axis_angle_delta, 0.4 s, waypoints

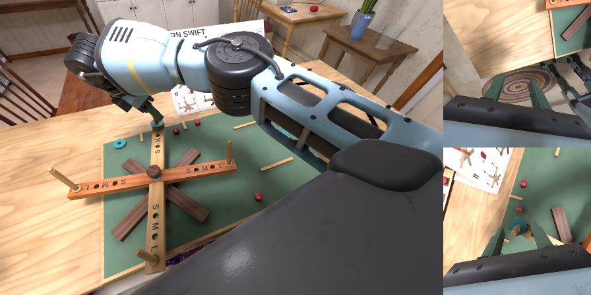R 655 -73 944, 14 -36 -92, -93 -37 1, 54. L 415 354 1065, 0 0 -100, -63 -77 0, 50. Base. Head -30 51. Camera 177 -38 1311, 54 -32 -78, -51 -86 0

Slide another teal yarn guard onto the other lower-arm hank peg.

right position: -0.7 -1.7 6.7; rotation: 0.12 -0.04 -0.99 2.4
left position: 0.0 0.0 0.0
base: 0.0 0.0 0.0
